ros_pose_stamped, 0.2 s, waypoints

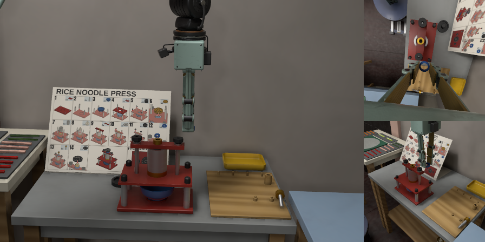R 744 187 1011, 2 0 -100, 43 90 1, 36. Camera 194 -965 1406, 40 87 -30, 91 -41 3
pose: {position: {x: 0.7440, y: 0.1874, z: 1.0110}, orientation: {x: 0.220, y: 0.975, z: 0.004, w: 0.012}}
gripper: {position: 0.0364}

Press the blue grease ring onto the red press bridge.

pose: {position: {x: 0.6951, y: 0.1950, z: 1.0293}, orientation: {x: 0.220, y: 0.976, z: 0.001, w: 0.000}}
gripper: {position: 0.0259}
